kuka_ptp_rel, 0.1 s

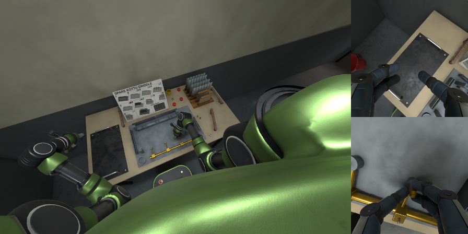R joints 3 -3 81 34 -100 59, 396 -177 54, -1 0 -100, 46 -89 -1, 2, tips 0 -10 145, 12 11 147, -12 9 146. L joints 33 1 126 36 -99 97, 481 413 356, 32 30 -90, 57 -82 -7, 30, tips 0 24 146, 12 -23 147, -12 -23 147. Torso joints 816. Base. Camera 93 -25 1003, 44 -19 -88, -39 -92 0

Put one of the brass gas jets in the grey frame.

R: PTP_REL {A1 -0.02, A2 0.15, A3 -0.60, A4 -0.03, A5 0.38, A6 -0.24}
R: GRIP(0.0)
L: GRIP(30.0)
